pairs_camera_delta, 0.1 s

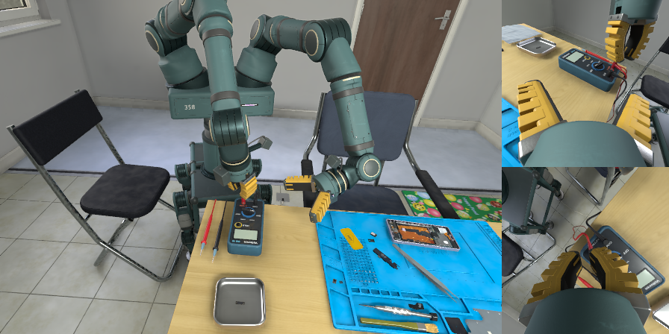R -24 52 717, 10 67 74, 70 48 -53, 13. L 113 84 703, -89 43 -15, -38 -53 75, 87. Camera 1272, 4 -83 -56

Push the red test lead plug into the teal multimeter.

R: position x=-3 y=-1 z=+3 rotation rx=-4.4 ry=-4.3 rz=+5.2 grip=-13 | L: position x=+0 y=+0 z=+0 grip=-1
